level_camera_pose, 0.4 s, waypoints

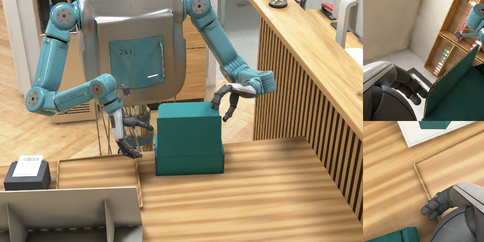R -137 984 1496, 80 59 11, -37 64 -67, 80, tips 15 -1 125, 21 94 126, 4 95 126. L 114 899 1535, -52 56 -64, 49 81 32, 58, tips 15 -11 124, 21 -83 125, 4 -83 126. Base. Camera 1913, -1 52 85, 100 1 0
R466746624580559511463564433080t500500500i500500500m500500500 L528725634448556436549581532058t500500500i500500500m500500500 B500500500

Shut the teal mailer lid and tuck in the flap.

R470746625580559511462564433080 L526728635448554434549582529058t500501500
